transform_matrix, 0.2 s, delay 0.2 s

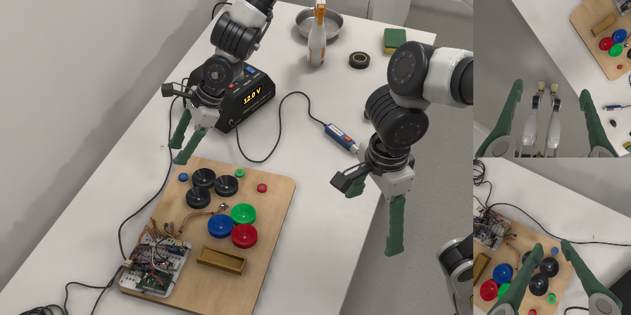R 742 -456 112, 48 -4 -88, -9 -100 0, 40. L 512 10 291, 0 0 -100, 0 -100 0, 124. Camera 963 550 1169, -23 -64 -73, -93 37 -3
right matrix: 0.873 -0.087 0.480 0.742 -0.078 -0.996 -0.040 -0.456 0.482 -0.003 -0.876 0.112; gripper: 0.040
left matrix: 1.000 0.000 0.001 0.512 0.000 -1.000 0.000 0.010 0.001 0.000 -1.000 0.291; gripper: 0.124

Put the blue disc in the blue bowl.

right matrix: 0.873 -0.087 0.481 0.740 -0.078 -0.996 -0.040 -0.456 0.482 -0.003 -0.876 0.088
left matrix: 1.000 0.000 -0.008 0.511 0.000 -1.000 0.002 0.009 -0.008 -0.002 -1.000 0.268
